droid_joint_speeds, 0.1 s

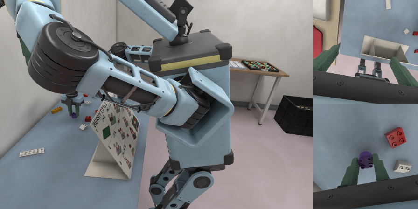R joints 102 26 -115 65 -82 63 135, 582 -222 46, 1 1 -100, -99 12 -1, 30. L joints 135 31 -82 82 113 -115 59, 465 181 501, 0 0 -100, 2 -100 0, 110. Torso joints 480. Base. Camera 128 744 681, -1 -88 -47, -99 -4 9

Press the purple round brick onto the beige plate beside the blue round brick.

[0.19, 0.61, -0.05, 0.57, -0.12, 0.00, -0.13, 1.00, 0.00, 0.00, 0.00, -0.01, 0.00, 0.00, -0.01, 0.00, 0.000, 0.000, 0.000, 0.00]
